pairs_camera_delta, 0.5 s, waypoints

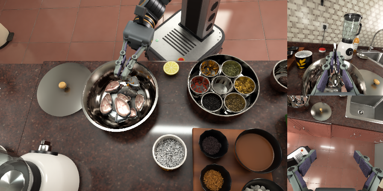R -439 -493 601, 5 78 63, -100 5 1, 106. L -56 -63 547, -35 86 -36, -93 -35 7, 6. Camera 634, -11 -38 -92

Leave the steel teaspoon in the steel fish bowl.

R: position x=+0 y=+0 z=+0 rotation rx=+0.0 ry=-0.1 rz=+0.1 | L: position x=-14 y=+43 z=+17 rotation rx=+32.2 ry=+11.9 rz=-5.5 grip=-6
